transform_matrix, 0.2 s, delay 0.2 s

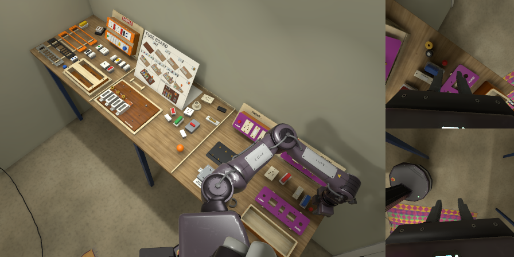R 425 -339 131, 0 1 -100, 71 -71 -1, 37. L 547 253 93, 0 0 -100, -26 -96 0, 31. Base. Camera -15 -50 1270, 3 53 -85, 100 -5 0
right matrix: 0.708 0.706 -0.001 0.425 0.706 -0.708 0.007 -0.339 0.004 -0.006 -1.000 0.131; gripper: 0.037
left matrix: 0.964 -0.265 0.002 0.547 -0.265 -0.964 -0.001 0.253 0.002 0.001 -1.000 0.093; gripper: 0.031
base: 0.000 0.000 0.000

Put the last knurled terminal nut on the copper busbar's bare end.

right matrix: 0.708 0.707 0.000 0.423 0.707 -0.708 0.006 -0.338 0.004 -0.004 -1.000 0.133
left matrix: 0.965 -0.264 0.003 0.556 -0.264 -0.965 -0.003 0.265 0.004 0.002 -1.000 0.094
